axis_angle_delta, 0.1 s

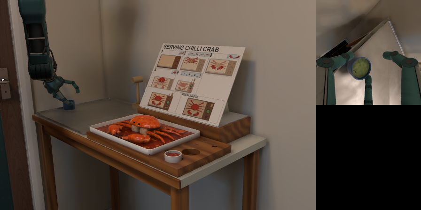R 289 432 56, 67 10 -74, 49 -80 33, 81, tips 0 -49 152, 42 25 152, -42 24 153. Base. Camera -120 -1235 434, 47 85 -25, 87 -49 -2

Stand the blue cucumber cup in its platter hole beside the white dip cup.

position: 0.0 0.0 0.0; rotation: 0.81 0.41 0.41 0.1; gripper: 8.1; thumb: 0.0 0.1 0.0; index: -0.1 0.0 0.0; middle: 0.0 0.0 0.0
base: 0.0 0.0 0.0
